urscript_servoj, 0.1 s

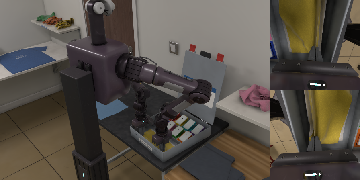R joints 60 55 -125 113 -35 -36 56, 234 -231 28, 0 0 -100, 98 -20 0, 2. L joints 65 -1 -124 86 -55 -23 76, 277 -36 28, 0 0 -100, -98 20 0, 2. Torso joints 900. Base. Camera -778 -1049 1137, 62 62 -48, 68 -73 -6
servoj([1.0507, 0.9666, -2.1810, 1.9648, -0.6185, -0.6198, 0.9782]) # right
rq_move(250) # right
servoj([1.1383, -0.0176, -2.1603, 1.5054, -0.9613, -0.3964, 1.3236]) # left
rq_move(250) # left
set_torso([0.900])
set_base([0.000, 0.000, 0.0000])

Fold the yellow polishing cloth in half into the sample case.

servoj([1.0498, 0.9633, -2.1785, 1.9660, -0.6257, -0.6258, 0.9867]) # right
rq_move(249) # right
servoj([1.1418, -0.0149, -2.1588, 1.5117, -0.9698, -0.3969, 1.3280]) # left
rq_move(248) # left
set_base([0.000, 0.000, -0.0002])
